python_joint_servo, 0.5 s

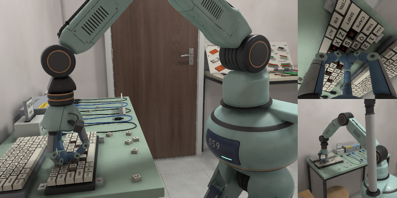R joints 4 40 88 1 44 14, 547 -43 879, 2 0 -100, 94 -34 2, 0, tips 0 -6 130, 6 3 131, -5 3 130. Torso joints 275. Base. Camera 646 564 1173, -48 -85 -23, -87 49 -2
arm.servo_j([0.078, 0.690, 1.528, 0.023, 0.771, 0.249])
arm.gripper.move(0.000)
arm.move_thumb(0.000, -0.006, 0.130)
arm.move_index(0.006, 0.003, 0.131)
arm.move_middle(-0.005, 0.003, 0.130)
torso.move(0.275)
base.move(0.000, 0.000, 0.000)

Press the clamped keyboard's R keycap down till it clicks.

arm.servo_j([0.049, 0.616, 1.620, 0.018, 0.758, 0.231])
arm.move_thumb(0.000, -0.014, 0.132)
arm.move_index(0.011, 0.006, 0.129)
arm.move_middle(-0.010, 0.006, 0.129)
